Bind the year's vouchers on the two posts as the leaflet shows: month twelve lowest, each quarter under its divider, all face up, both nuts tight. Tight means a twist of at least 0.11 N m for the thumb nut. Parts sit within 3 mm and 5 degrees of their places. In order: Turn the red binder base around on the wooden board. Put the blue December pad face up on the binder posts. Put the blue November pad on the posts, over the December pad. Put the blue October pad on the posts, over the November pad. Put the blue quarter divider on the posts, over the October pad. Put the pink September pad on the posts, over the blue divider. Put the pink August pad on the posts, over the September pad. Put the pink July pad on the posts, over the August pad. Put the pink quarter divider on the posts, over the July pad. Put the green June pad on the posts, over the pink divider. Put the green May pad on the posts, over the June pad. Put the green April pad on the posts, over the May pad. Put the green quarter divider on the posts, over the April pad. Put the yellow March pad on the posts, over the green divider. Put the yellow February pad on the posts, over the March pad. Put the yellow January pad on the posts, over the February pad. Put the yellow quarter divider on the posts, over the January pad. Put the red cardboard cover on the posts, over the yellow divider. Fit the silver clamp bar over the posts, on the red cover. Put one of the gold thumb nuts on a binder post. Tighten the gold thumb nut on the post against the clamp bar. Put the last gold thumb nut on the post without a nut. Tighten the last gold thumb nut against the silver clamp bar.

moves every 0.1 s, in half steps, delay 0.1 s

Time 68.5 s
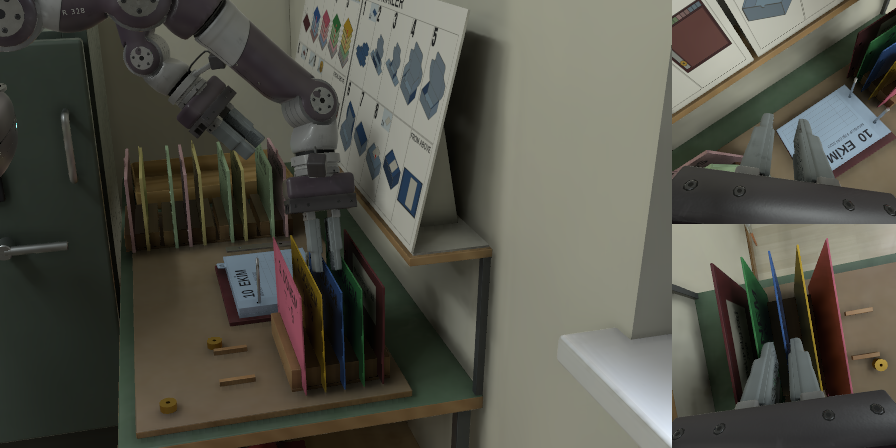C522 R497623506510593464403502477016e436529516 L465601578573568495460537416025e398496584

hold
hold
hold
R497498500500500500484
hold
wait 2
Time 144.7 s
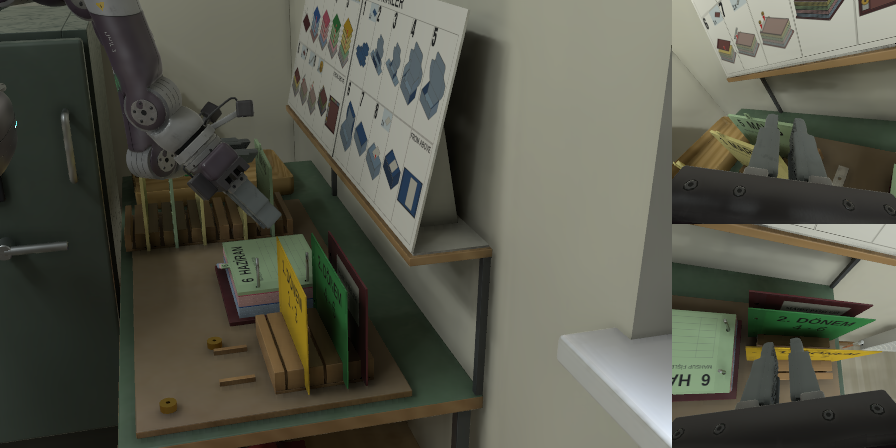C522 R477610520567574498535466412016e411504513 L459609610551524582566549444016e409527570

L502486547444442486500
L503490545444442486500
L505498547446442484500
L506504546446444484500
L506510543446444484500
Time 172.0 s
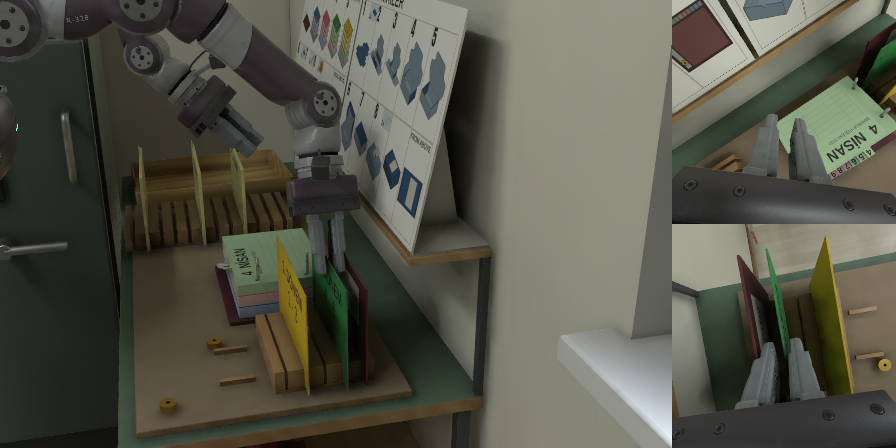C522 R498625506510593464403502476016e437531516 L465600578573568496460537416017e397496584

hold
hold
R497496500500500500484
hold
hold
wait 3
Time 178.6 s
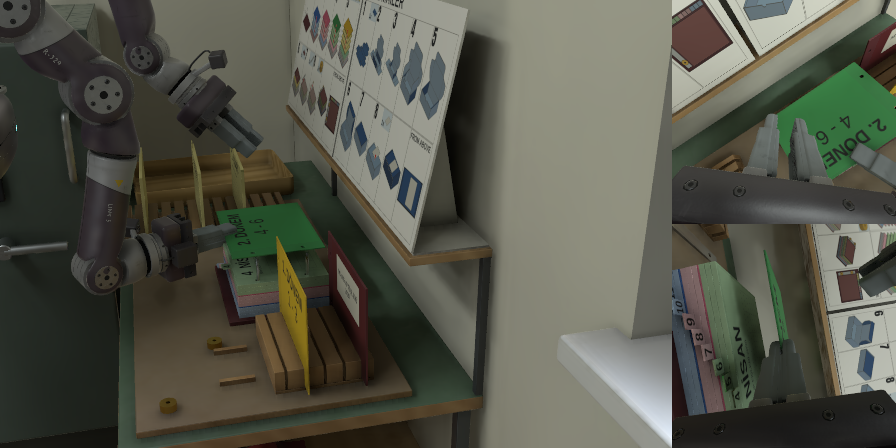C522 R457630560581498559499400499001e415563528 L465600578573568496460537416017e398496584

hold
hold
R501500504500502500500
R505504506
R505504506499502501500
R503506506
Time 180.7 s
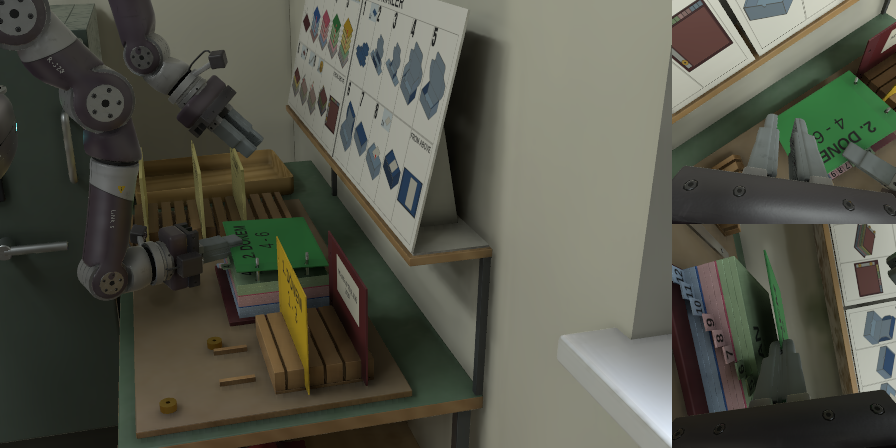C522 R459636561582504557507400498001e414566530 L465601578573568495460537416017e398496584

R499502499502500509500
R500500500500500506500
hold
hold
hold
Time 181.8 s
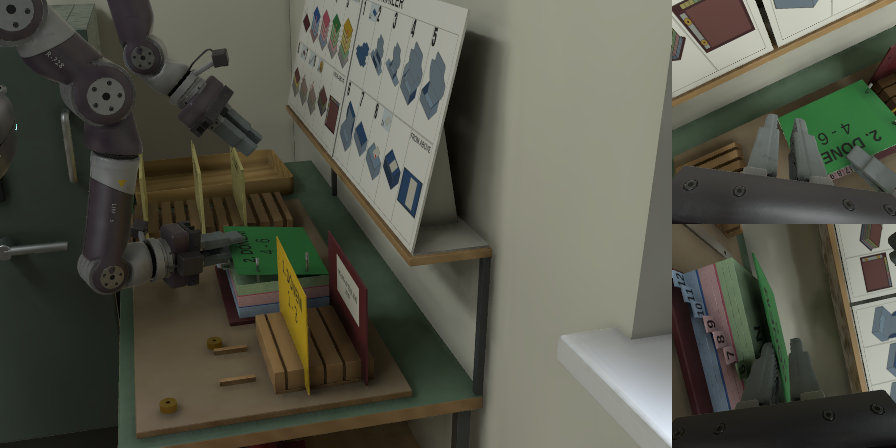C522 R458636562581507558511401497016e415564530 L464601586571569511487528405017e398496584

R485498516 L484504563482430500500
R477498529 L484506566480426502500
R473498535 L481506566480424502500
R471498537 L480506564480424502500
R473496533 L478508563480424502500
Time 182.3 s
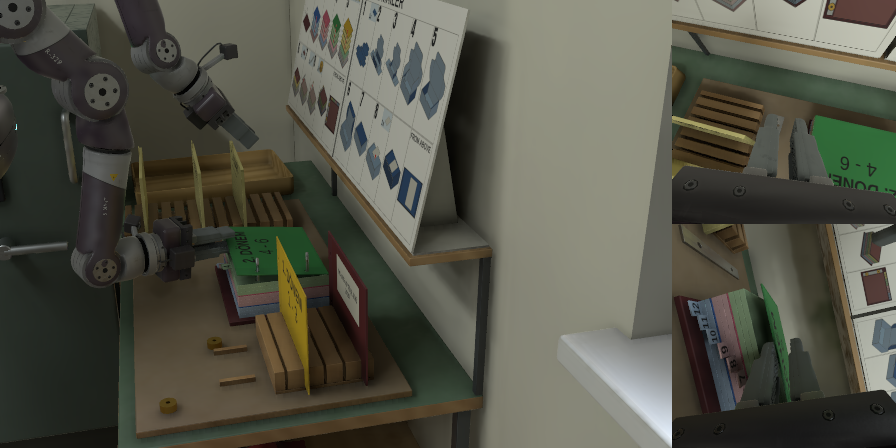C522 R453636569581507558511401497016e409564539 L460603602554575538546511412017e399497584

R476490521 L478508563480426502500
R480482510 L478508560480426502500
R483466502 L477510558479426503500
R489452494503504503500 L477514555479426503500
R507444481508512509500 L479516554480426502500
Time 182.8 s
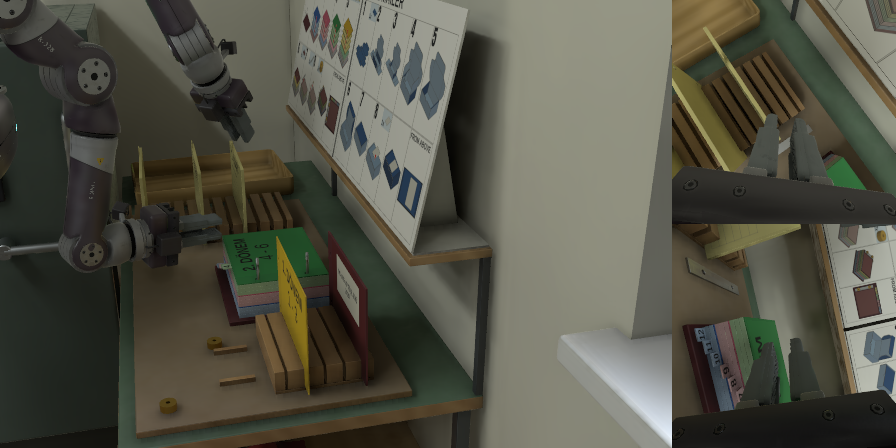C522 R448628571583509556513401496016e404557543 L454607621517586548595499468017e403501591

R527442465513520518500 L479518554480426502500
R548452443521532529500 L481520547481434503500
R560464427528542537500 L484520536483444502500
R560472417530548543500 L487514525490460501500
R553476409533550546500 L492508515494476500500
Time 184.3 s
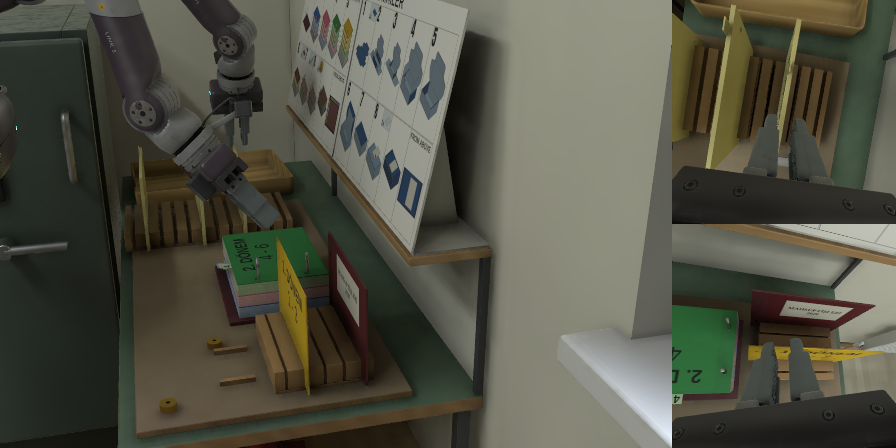C522 R477610520567574498535466412016e411504514 L450612632492593537598500522017e408509603

hold
hold
hold
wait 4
L496506501
L496516504
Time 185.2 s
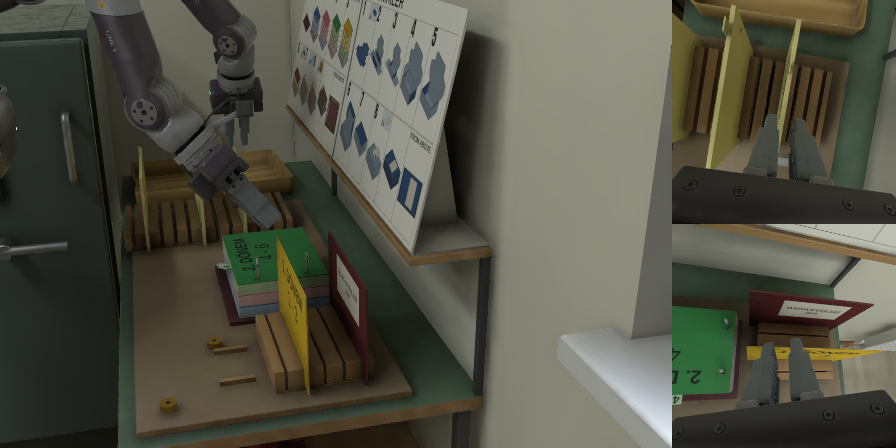C522 R476610520567574498535467412016e411504513 L450613632492593537598500521017e408509603

L495526510
L495532512
L494536514
L494534514
L495526512501500499500
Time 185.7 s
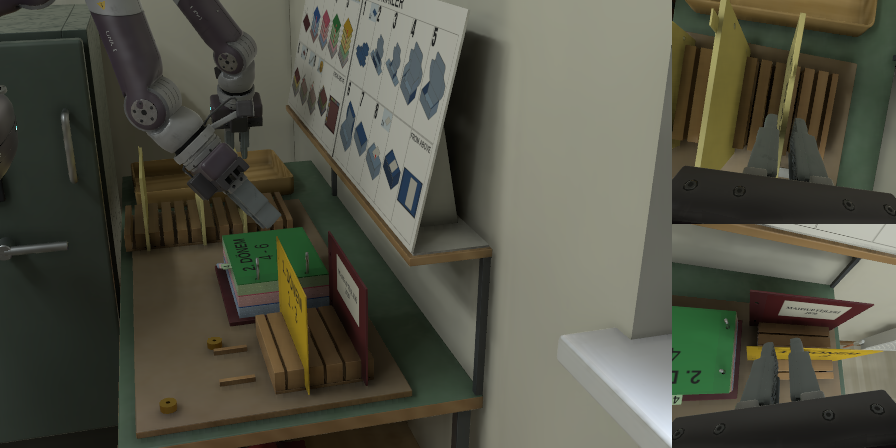C522 R477610520567574498535467412016e411504513 L449622635491593537598501522017e410515605

L497518508
L497510503
hold
hold
hold
L497498500500500500484
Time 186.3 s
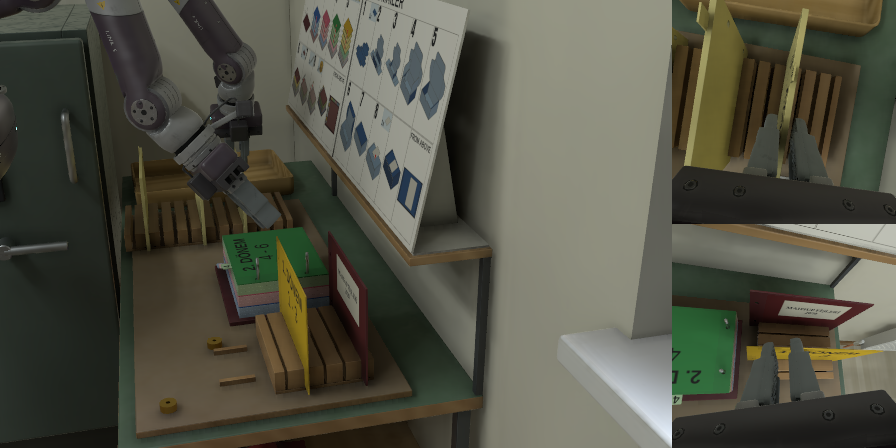C522 R476610520567574498535467412016e411504513 L449625636492592537598500522017e411517606

hold
hold
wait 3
L499492499
L499484499
L499470499
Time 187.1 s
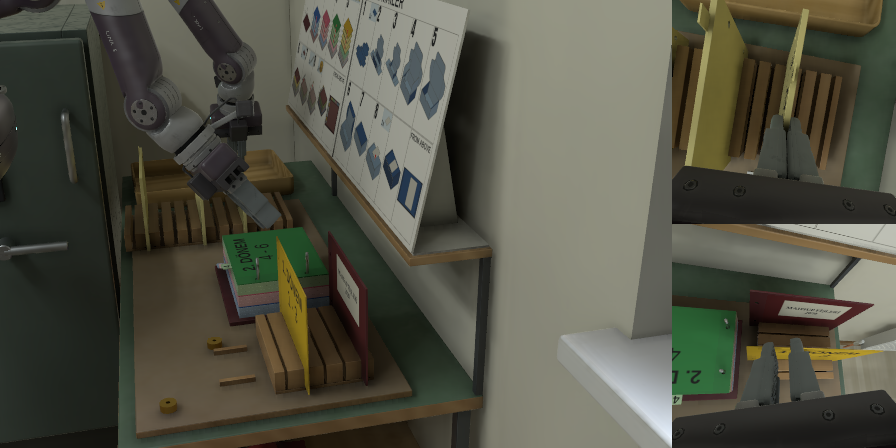C522 R477610520567574498535467412016e411504513 L449624636492593537598500522006e411516606

L499456496
L501434489
L504416480
L506402471
L506394465
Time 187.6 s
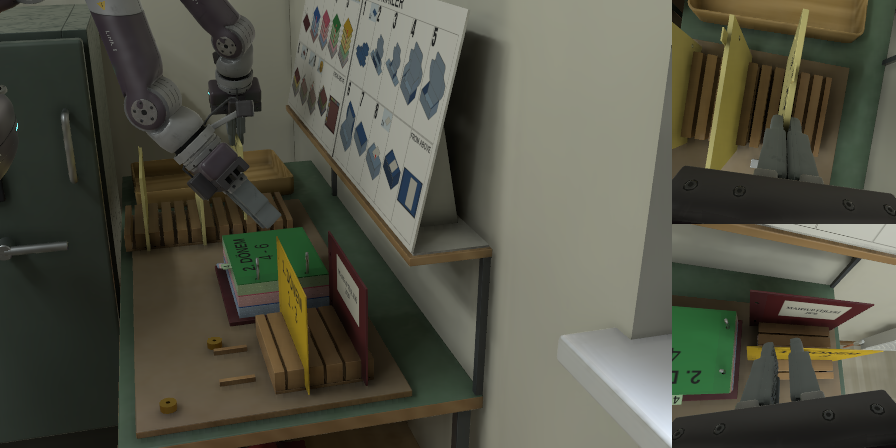C522 R477610520567574498535467412016e411504513 L450605632492592537598500521006e405504602

L506396459504502502500
L505406461508508503500
L505428463517518504500
L503452468528528507500
L500476470538538509500
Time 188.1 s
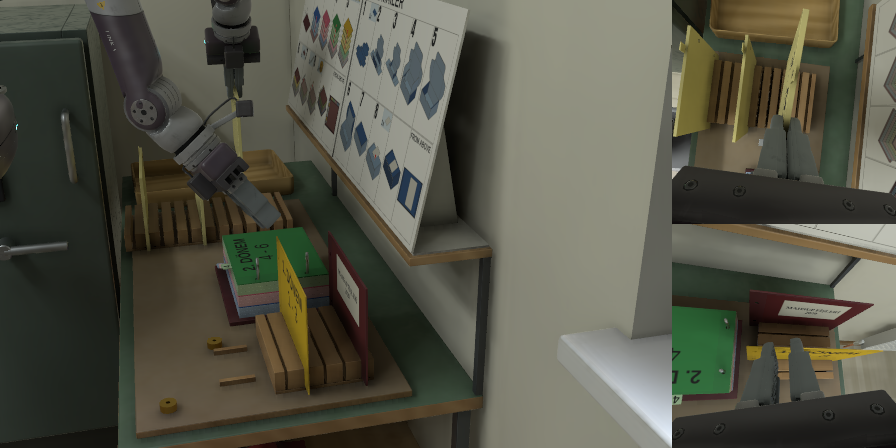C522 R476610520567574498535467412016e411504513 L451585623494588547599500511006e397494592

L497490470545546511500
L493496468548548511500
L492496467548548511500
L492498464548550511500
L491500460548550511500
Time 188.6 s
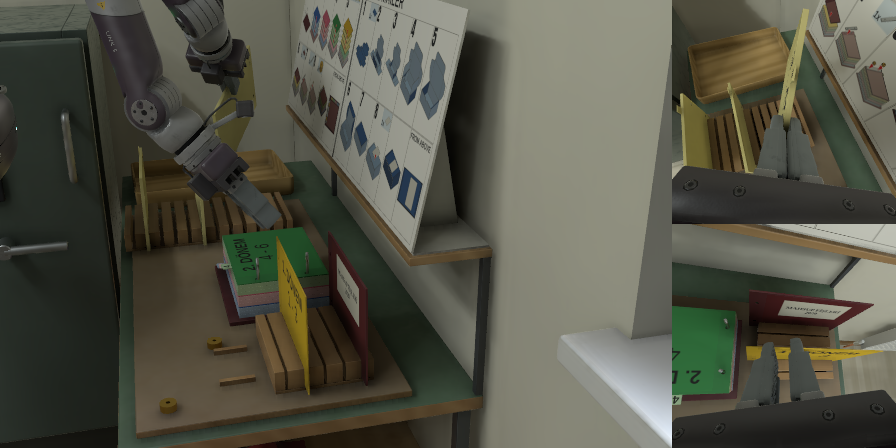C522 R477610520567574498535467412016e411504513 L451582615515560578594515471006e397496577

L491502460548548511500
L491504457548548511500
L494506454548548511500
L495510453548548511500
L497516452548548511500
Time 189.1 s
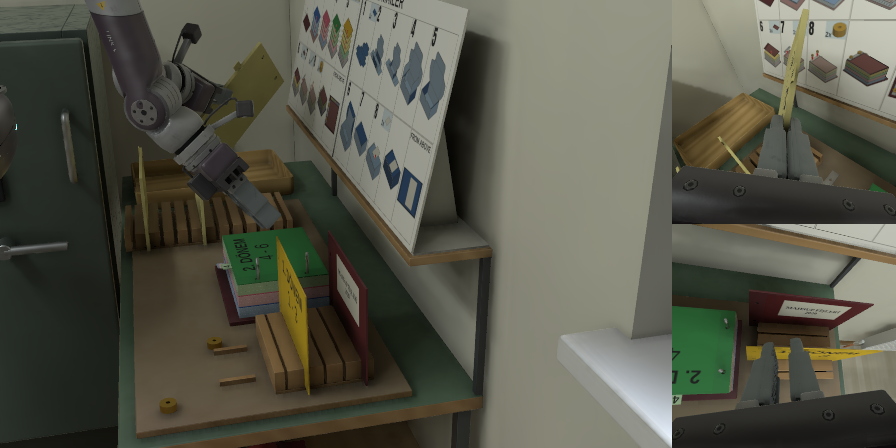C522 R477610520567574498535467412016e411504513 L449584602550525583570544444006e399506563

L497522449548548511500
L500528446548548511500
L504534445548548511500
L506542444548548511500
L507552442548548511500
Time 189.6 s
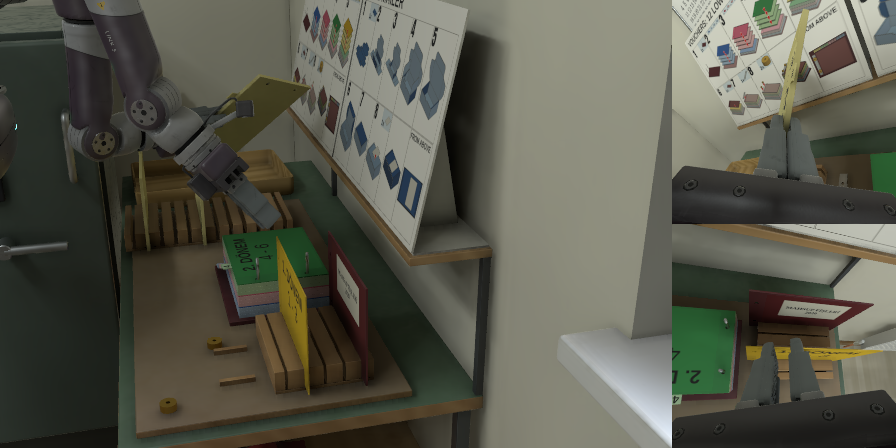C522 R477610520567574498535467412016e411504513 L450591587583499556537576446006e404526553

Re499500499 L510562442549550510500e534598502
L512574441550550511500
L513586440549548512500
L513596443548548511500
L511594450541544509500
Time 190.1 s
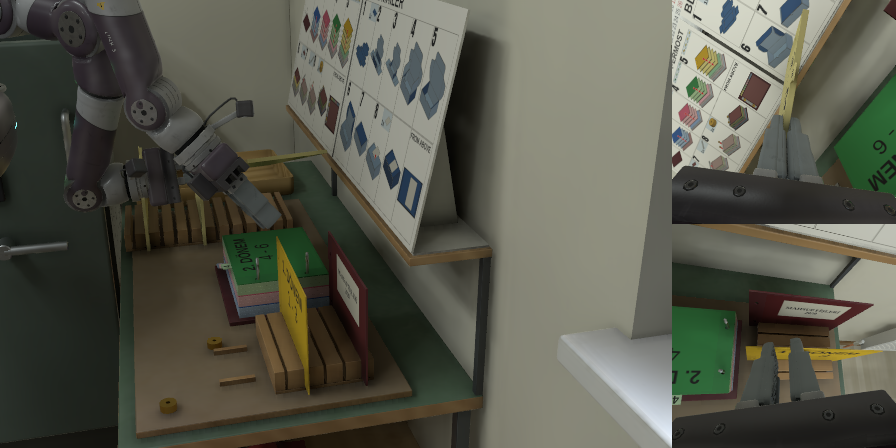C522 R477610520567574498535467412016e411504513 L454612569599493510509597476006e411552558

L509586459535536509500
L507562472525524507500
L504536483517514504500
L502516496508506500500
hold
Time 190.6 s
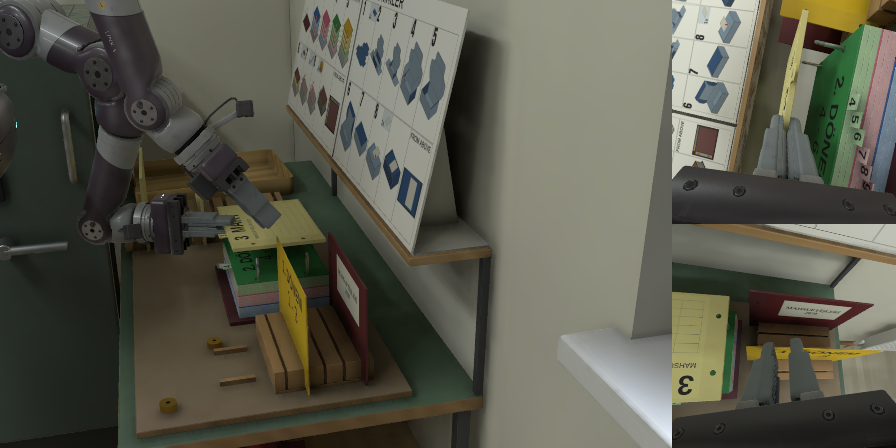C522 R477610520567574498535467412016e411504513 L456630560599500484500600500006e413564564

hold
hold
hold
hold
L500498500
hold
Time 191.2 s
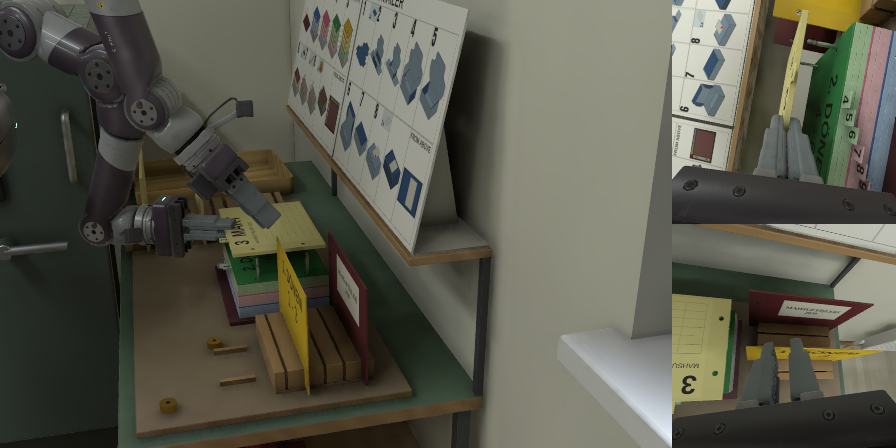C522 R477610520567574498535467412016e411504513 L456630560599500484500600500006e413564565

L499496501
hold
L499498501
hold
L500500500
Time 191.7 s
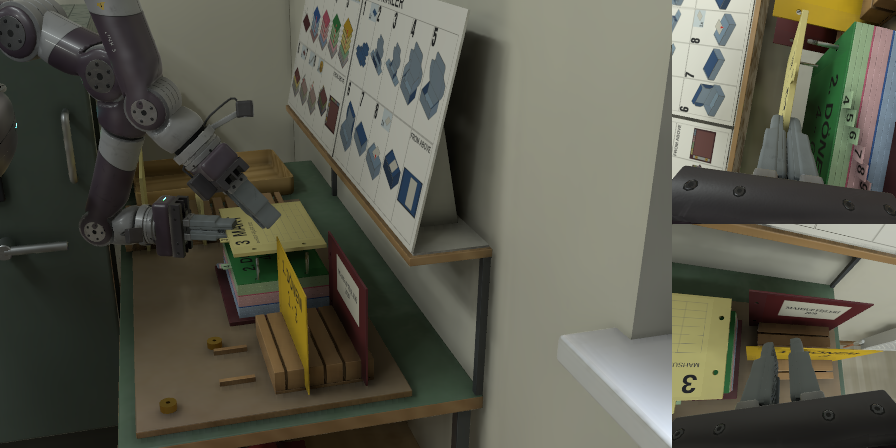C522 R477610520567574498535467412016e411504513 L456630560599500484500600500006e413564565

L501502499
L501506499
L501508499501502499500
L500508500
L499510501
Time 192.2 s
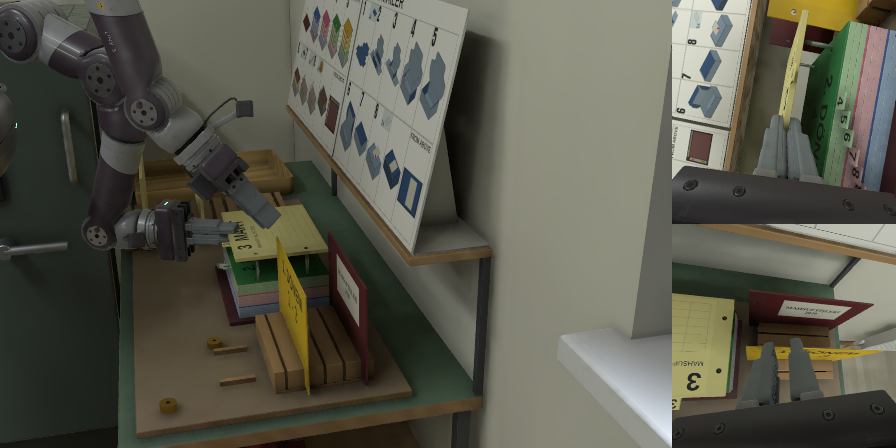C522 R477610520567574498535467412016e411504513 L457632560599499483501600501006e413566565

L499510501
L499508501
L497504500
L497500500
hold
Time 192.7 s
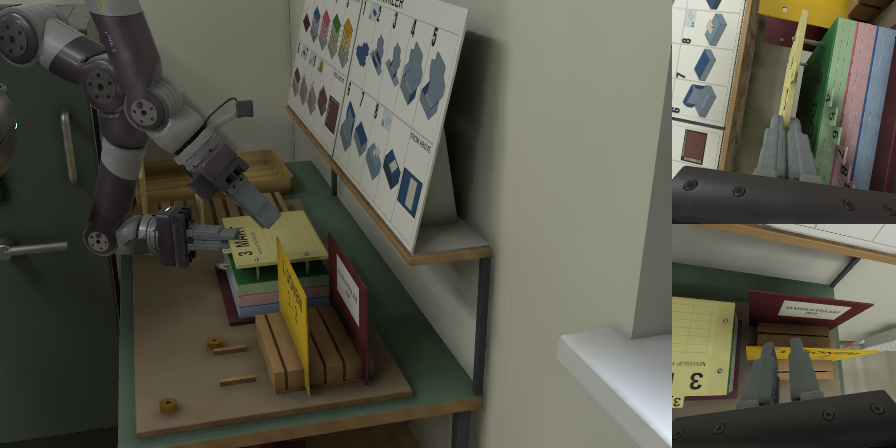C522 R477610520567574498535467412016e411504513 L457635560599500483501600500006e412568566

hold
L499502501
L500506500
L500504500504500502500
L497504500507500505500
L497502500508500506500
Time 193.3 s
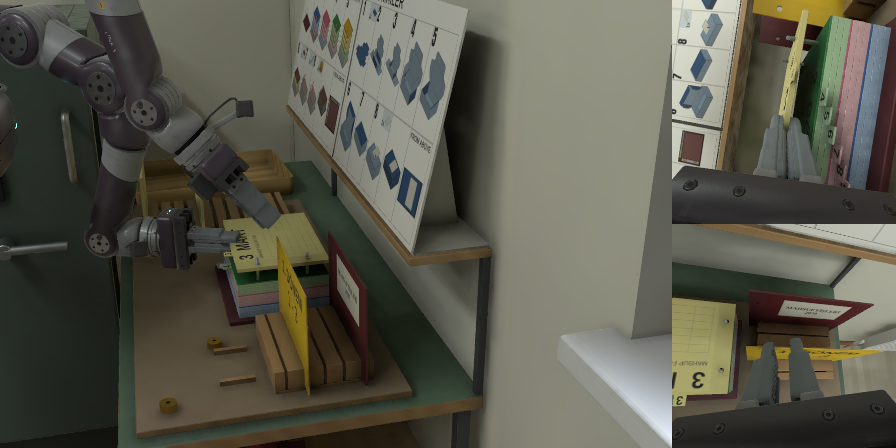C522 R477610520567574498535467412016e411504513 L457636560599502483499600503006e412568566

L499500501510500508500
L499498501508500506500
L499500501506500503500
hold
hold
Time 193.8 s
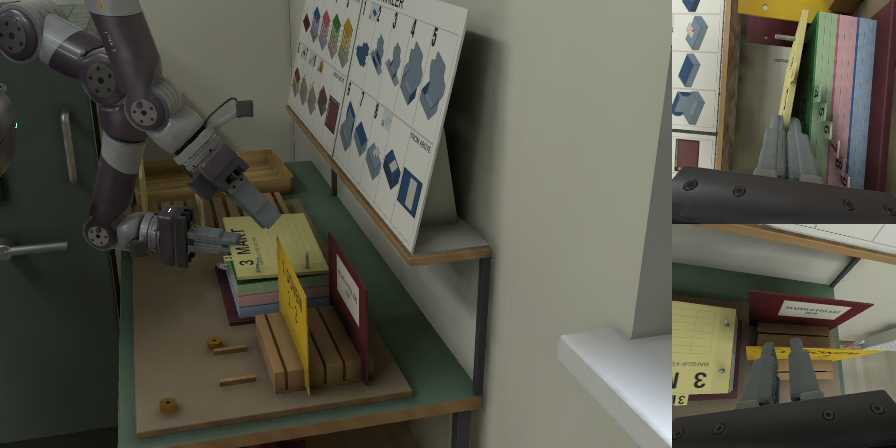C522 R477610520567574498535467412016e411504513 L457637560598508483494599509006e413565565

L497498500500500500514
L497498500500500500510
hold
hold
hold
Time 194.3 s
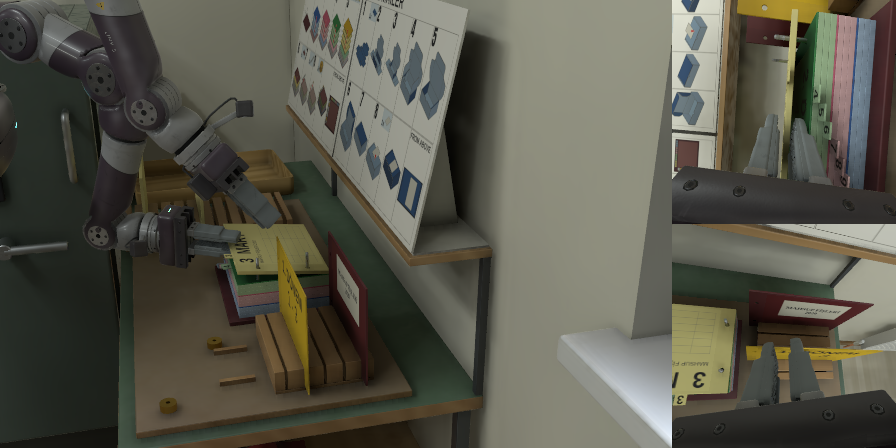C522 R477610520567574498535467412016e411504513 L457637560598508483493599509016e413565565

hold
L496498504
L489496512
L483496520
L476498533
L470500541
L468498539
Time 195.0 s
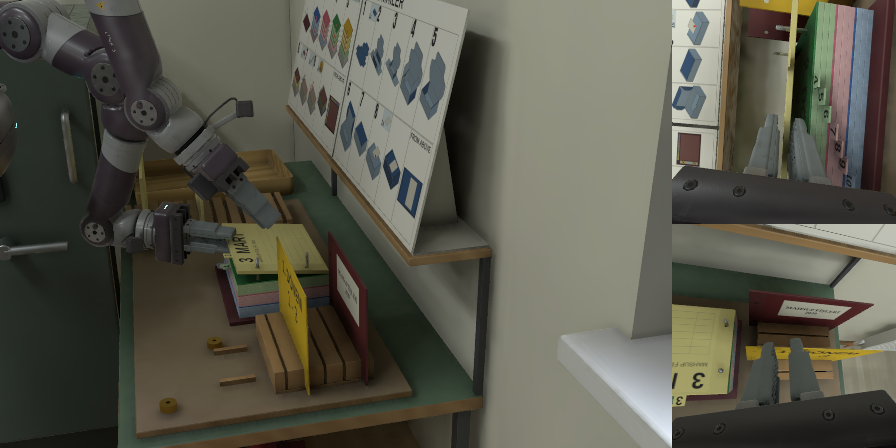C522 R477610520567574498535467412016e411504513 L453637565598508483493599509016e414566572

L473496533
L478488523499496499500
L484480518494492497500
L495468521485484495500
L507460532474472492500
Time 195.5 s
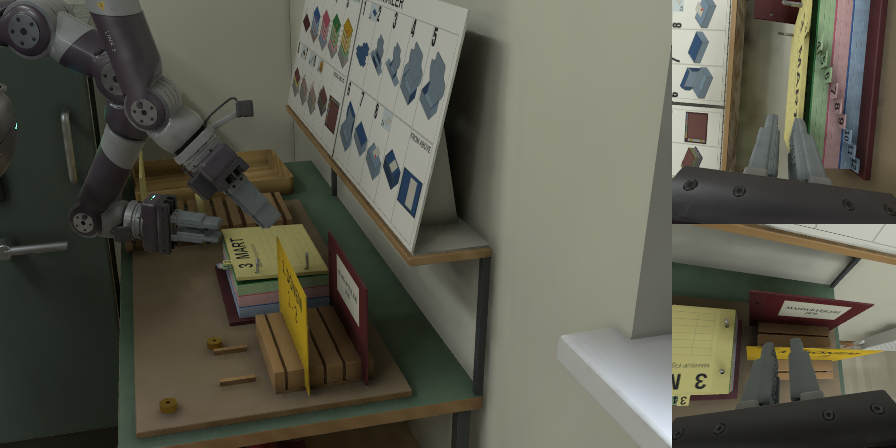C522 R477610520567574498535467412016e411504513 L448634573599507487494600505016e414566575

L515456543462458488500
L514454552453446486500
L503454554448442485500
L487456552447440483500
R497498500 L476458548447438483500
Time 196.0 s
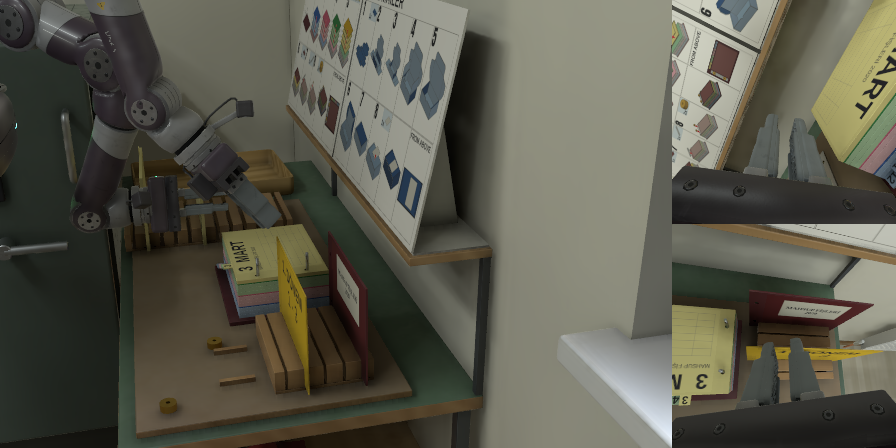C522 R477610520567574498535467412016e411504513 L450622585596499528510594467016e411555560

L466462546446438484500
L458466543446438484500
L451468541447438483500
L446470538446438484500
L443474535446438484500
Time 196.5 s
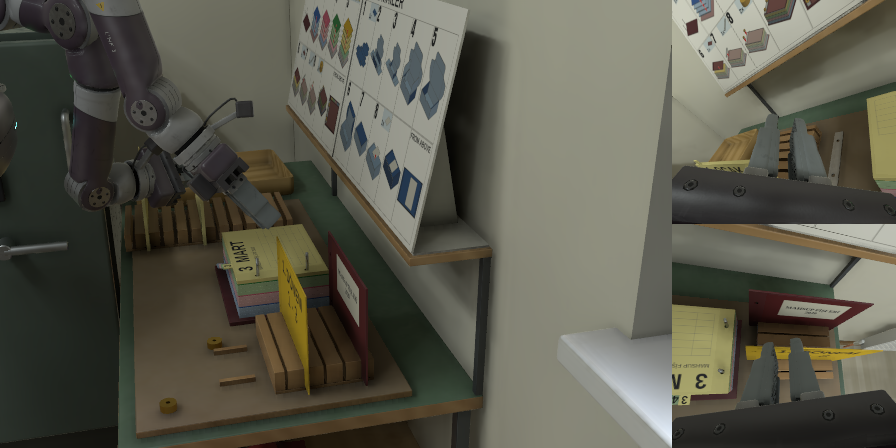C522 R477610520567574498535467412016e411504513 L440613597568514572549565442016e405534552

L443478535446440484500
L440482535446440484500
L440486532446438484500
L442490531447440486500
L442494531445440487500
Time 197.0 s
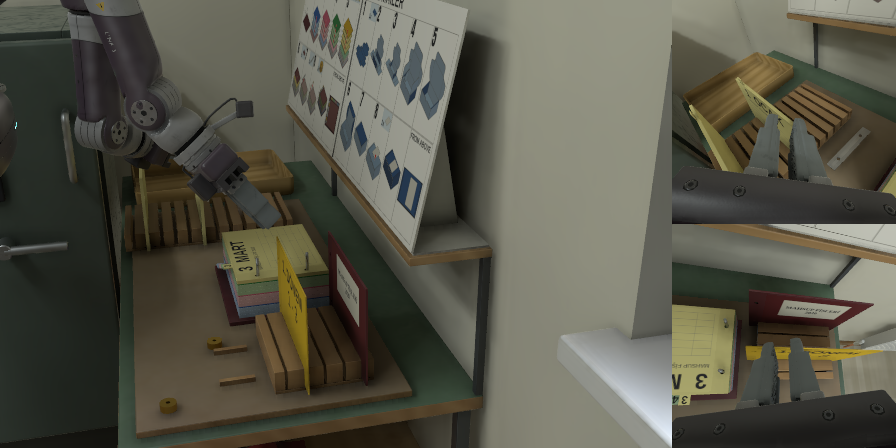C522 R477610520567574498535467412016e411504513 L423608608524551582588525459016e401510563

L443500530444440486500
L445506528446440484500
L448512526446442484500
L452514522450448486500
L459514518458454489500
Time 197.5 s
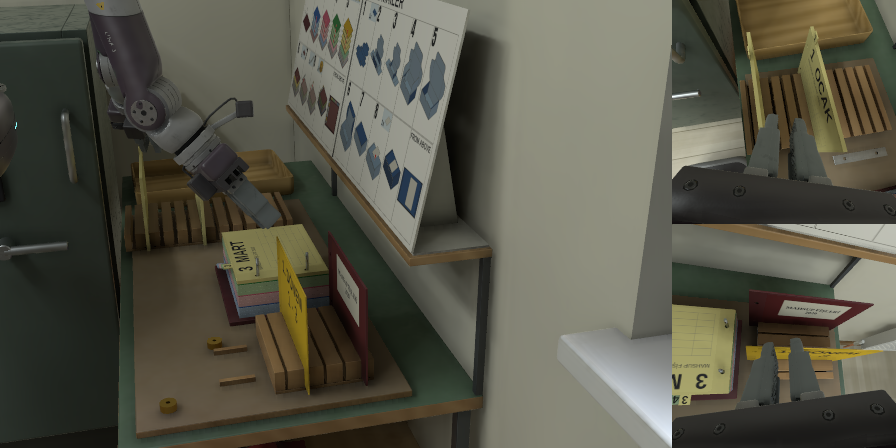C522 R477610520567574498535467412016e411504513 L410610615498583556600503500016e395494586

L473512511471468491500
L483508508482480495500
hold
hold
L497498500500500500500
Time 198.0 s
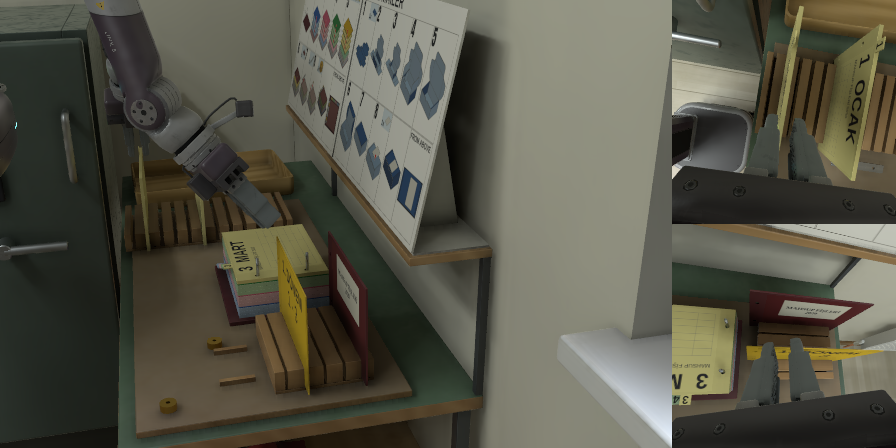C522 R476610520567574498535467412016e411504513 L405612617492592537598500521016e393492594

hold
L497500500
L497508503
L497516506
L497526511
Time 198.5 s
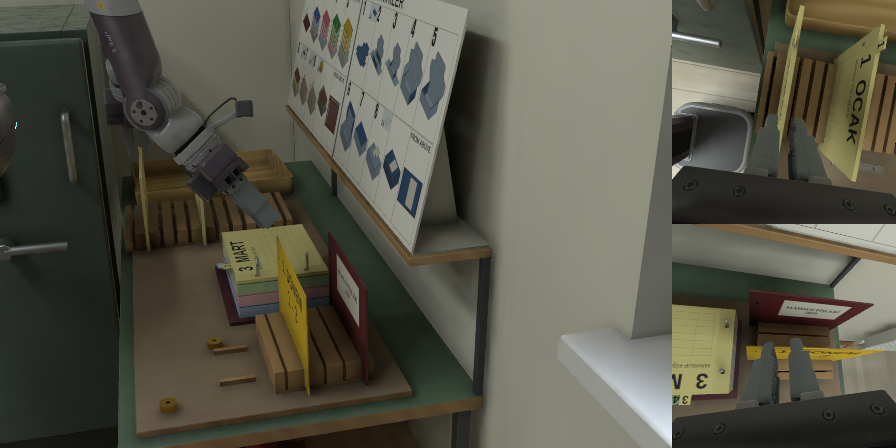C522 R476610520567574498535467412016e411504513 L405614618492592537598500522016e394493595

Re501500501 L495532515e512532513
L495534515500500500500
L494534514
L495528510
L495518507
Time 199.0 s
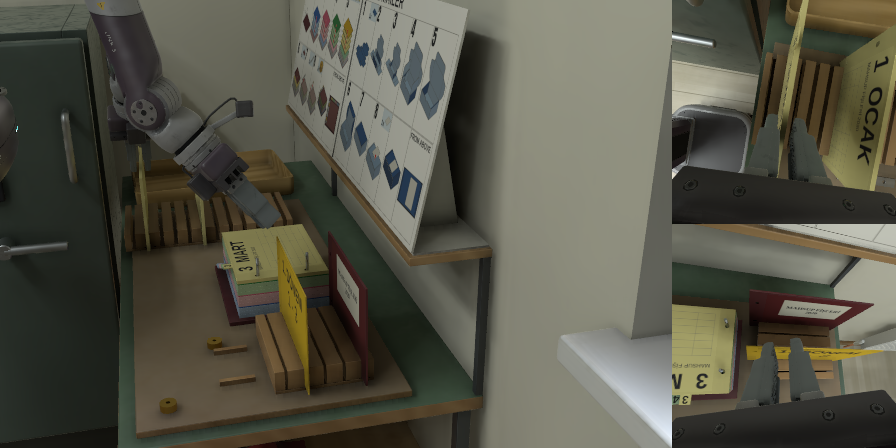C522 R476610520567574498535467412016e411504513 L404624622491592537598501522016e397502599

L498508504
hold
hold
hold
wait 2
L496498498
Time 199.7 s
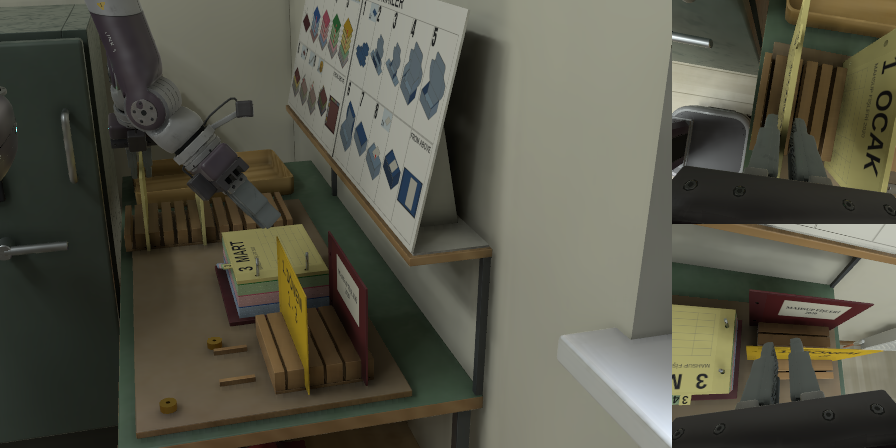C522 R476610520567574498535467412016e411504513 L404625622492592537598500522016e397503599

hold
hold
L499500499
hold
L497498500500500500485
L497498500
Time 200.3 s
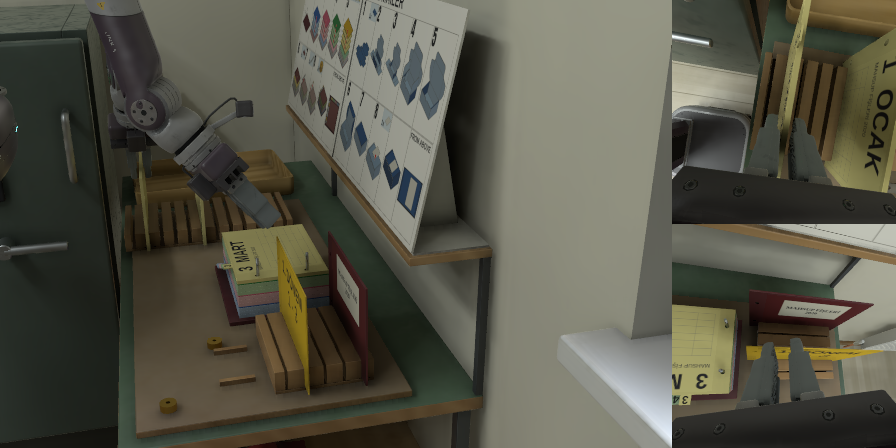C522 R477610520567574498535467412016e411504513 L404625622492592537598500521005e397503599

hold
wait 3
L499494499
L499486499
L499472499
L497456497
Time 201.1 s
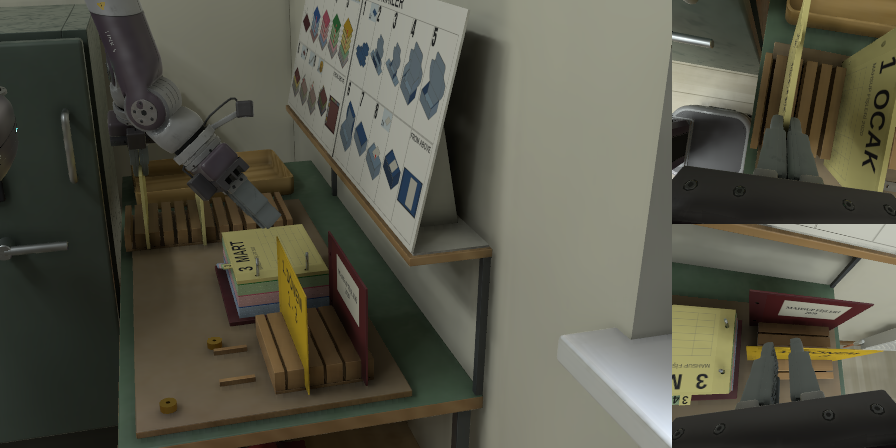C522 R477610520567574498535467412016e411504513 L404621622492593537598500521006e395501598

L501434489
L504416480
L506402471
L508396464
L511398461504504502500
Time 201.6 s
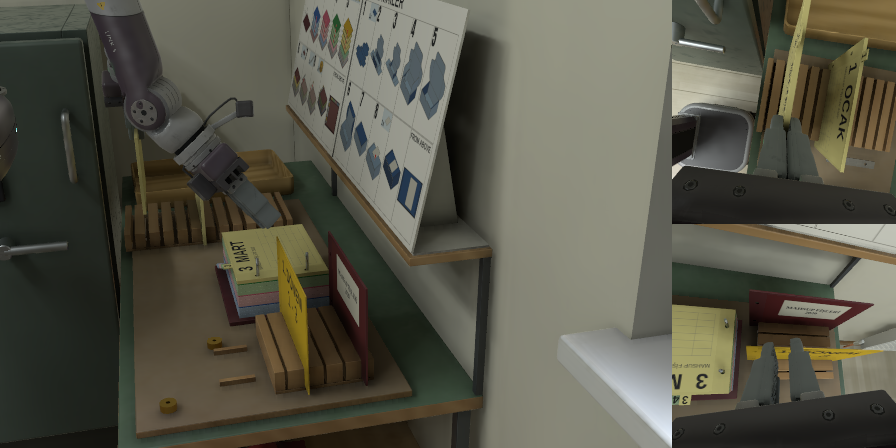C522 R476610520567574498535467412016e411504513 L405599616492592537598500521006e380483593

L515406463508508503500
L522426467518518505500
L528448472528530507500
L538468476538540509500
L545480478545546511500
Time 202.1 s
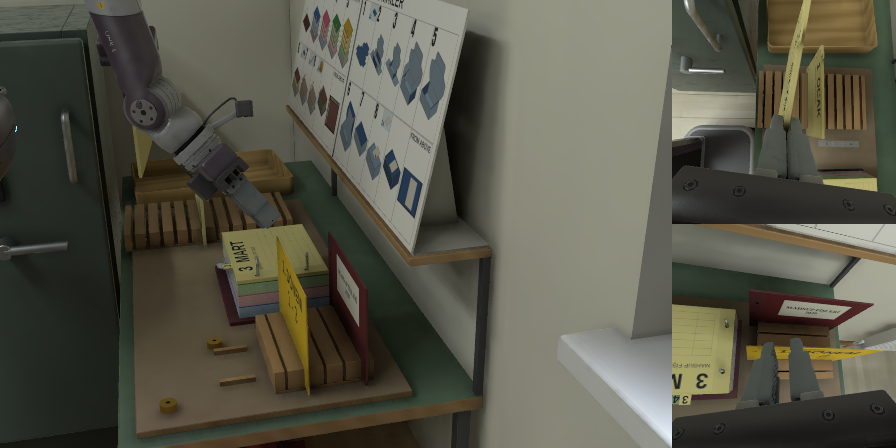C522 R476610520567574498535467412016e411504513 L412581607497582557600503500006e373479583

L551484479549550510500
L552486477549552510500
L552488477548552511500
L554490476548550511500
L552496474549550510500
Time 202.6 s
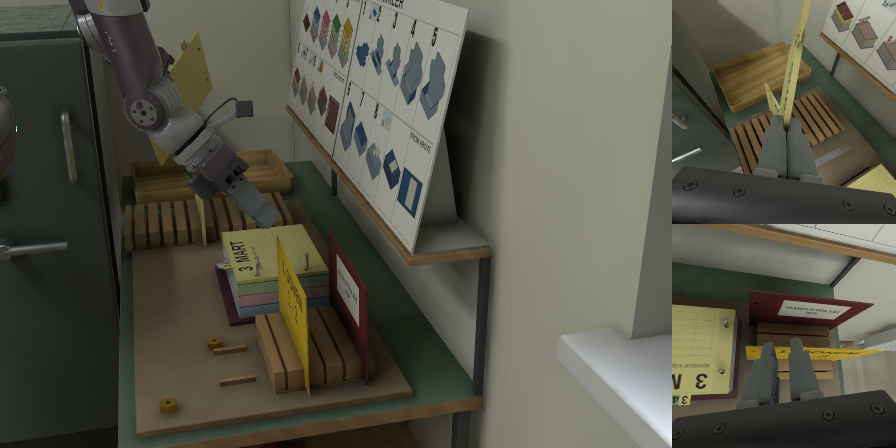C522 R476610520567574498535467412016e411504513 L427578601525550583588524460006e383489568

L552500472549552510500
L550504469549552510500
L546510467549550510500
L543516467549550512500
L540524464549552512500
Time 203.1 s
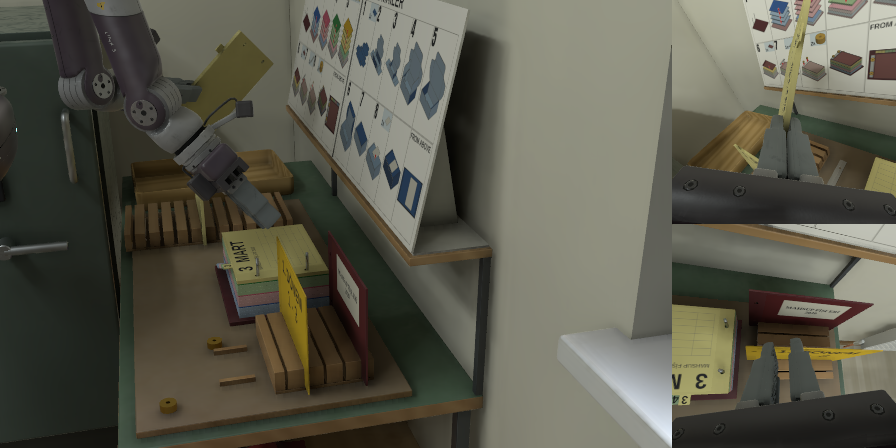C522 R476610520567574498535467412016e411504513 L441580592561515578560555442006e392504556

L536534462548552511500
L532542461548550511500
L529550460550550511500
L526560457550552511500
L521574454549552512500
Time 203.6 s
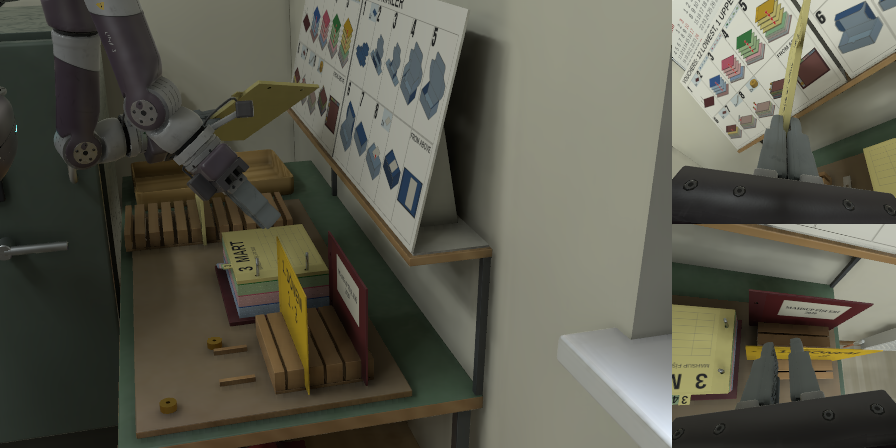C522 R477610520567574498535467412016e411504513 L450592581591494542526585455006e402527553

L515586454548550511500
L512600454546550512500
L509608457545548511500
L505606461539542511500
L503596468532534509500
